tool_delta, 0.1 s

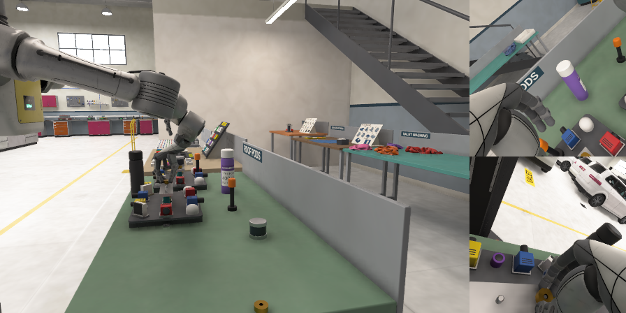R -258 248 1099, 0 100 0, -94 0 33, 15, tips 16 35 133, 25 66 134, 6 67 134, -11 43 67. L -270 91 1390, 0 100 0, -100 0 5, 45, tips 14 -20 134, 26 -81 136, 7 -82 136, -11 -43 71. Base. Camera 349, 0 15 99, 100 1 0

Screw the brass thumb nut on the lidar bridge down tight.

R500501499500500546485t504537482i497482494m500483492r500501497 L501500499500500500500t499501501i500499500m500500499r500499499
